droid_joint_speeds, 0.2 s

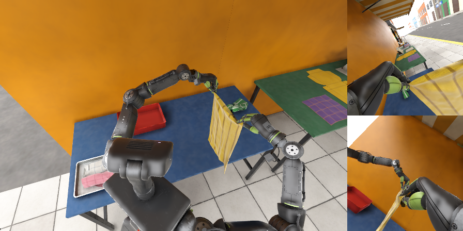R joints 74 48 -42 89 132 -55 -43, 522 -125 1305, 20 75 -63, 18 61 77, 0, tips 15 50 122, 24 56 127, 2 49 126, -12 47 122, -28 49 109. L joints 109 34 -82 70 98 -52 14, 649 98 1299, 22 -36 -91, -83 42 -37, 0, tips 13 -42 125, 22 -51 126, 6 -52 126, -13 -47 122, -28 -49 110. Torso joints 475. Base. Camera -52 -202 1909, 51 44 -74, 64 -77 -2

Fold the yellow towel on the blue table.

[0.00, 0.00, 0.00, 0.00, 0.00, 0.00, 0.00, 1.00, 0.000, 0.000, 0.000, 0.000, 0.000, 0.000, 0.000, 0.000, 0.000, 0.000, 0.000, 0.000, 0.000, 0.000, 0.000, 0.00, 0.00, 0.00, 0.00, 0.00, 0.00, 0.00, 1.00, 0.000, 0.000, 0.000, 0.000, 0.000, 0.000, 0.000, 0.000, 0.000, 0.000, 0.000, 0.000, 0.000, 0.000, 0.000, 0.000, 0.000, 0.000, 0.00]
